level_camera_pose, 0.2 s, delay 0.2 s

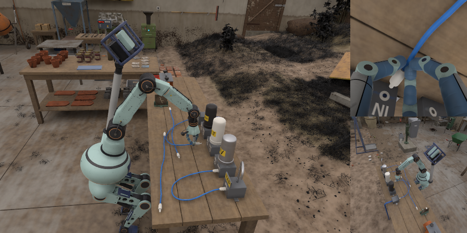R 163 967 1323, 7 100 1, -11 0 99, 2, tips 0 -13 147, 7 5 145, -3 5 147. Base. Camera 1015, 2 50 87, 100 -4 0
R541742581507600501489500599002t500500500i500500500m500500500 B500500500

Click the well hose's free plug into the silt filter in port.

R541742581507600501485500599018t500521488i478485483m524483479
